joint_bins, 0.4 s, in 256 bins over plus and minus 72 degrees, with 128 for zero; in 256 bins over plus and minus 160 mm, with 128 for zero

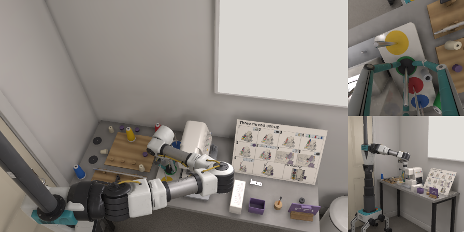R joints 58 69 -84 126 65 -77 30, 428 -312 819, 0 0 -100, 87 49 0, 39, tips 0 -25 199, 24 14 199, -22 13 199. Torso joints 402. Base. Camera -418 -512 2281, 63 11 -77, 6 -99 -9

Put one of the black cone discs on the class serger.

128 128 128 128 128 128 128 84 128 109 131 146 139 133 108 139 133 128 128 128 128
